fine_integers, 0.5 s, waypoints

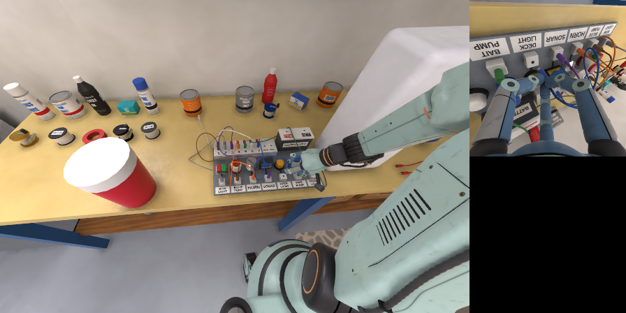R 341 -37 101, 28 48 -83, 42 72 56, 5, tips 0 -15 147, 6 0 140, -10 0 143. Base. Head -5 55. Camera 41 204 639, 57 -5 -82, -9 -100 0
34126,-3658,10062,7472,27685,8438,476,0,-1495,14672,642,25,14014,-976,20,14332,0,0,0,-856,9584

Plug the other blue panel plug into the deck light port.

33671,-3922,8159,7375,27697,7973,266,0,-1035,14482,-885,-455,12891,688,-309,13407,1,14,0,-865,9581
